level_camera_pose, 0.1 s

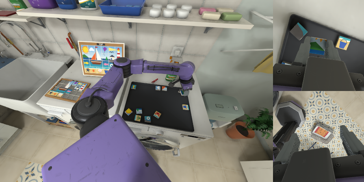R 519 147 -373, 0 100 0, 64 0 -77, 94. L 336 528 401, 36 93 1, 1 1 -100, 36. Base. Head 50 52. Camera 610, 0 79 61, 100 0 0
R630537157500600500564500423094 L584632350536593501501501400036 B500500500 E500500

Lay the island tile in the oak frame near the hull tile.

R629536157500600500564500423094 L565630355534594503510500400000 E499500
